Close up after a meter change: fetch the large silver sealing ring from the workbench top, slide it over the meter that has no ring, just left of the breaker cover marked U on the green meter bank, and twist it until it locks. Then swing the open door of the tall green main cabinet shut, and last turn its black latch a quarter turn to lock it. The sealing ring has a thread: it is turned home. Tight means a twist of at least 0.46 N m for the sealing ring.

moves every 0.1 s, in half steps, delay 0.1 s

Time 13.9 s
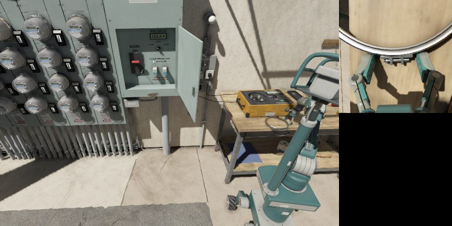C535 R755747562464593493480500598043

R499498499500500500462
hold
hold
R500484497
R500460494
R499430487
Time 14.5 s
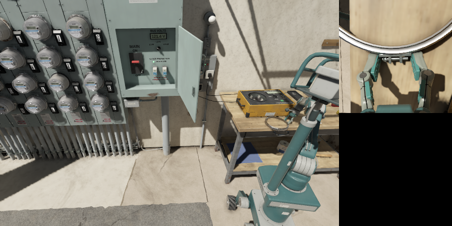C535 R755745562464593493480500598037

R500404473
R500390457500502500500
R499384445501504499500
R481390452509516495500
R453396472521532487500
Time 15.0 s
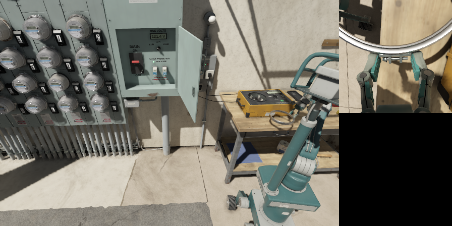C535 R755719552465594495482498598037

R431408495529546485500
R421422514536552489500
R419436524540554497500
R421440522540556502500
R425442518541554509500
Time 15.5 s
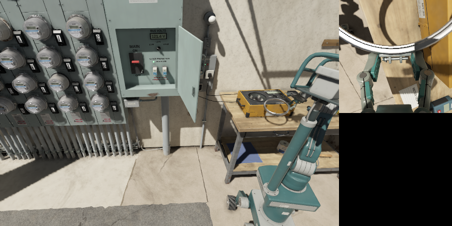C535 R736698554481591536526469592037

R430442514543552515500
R436444506544550520500
R439442498543548524500
R445444490544546528500
R451444484545542532500
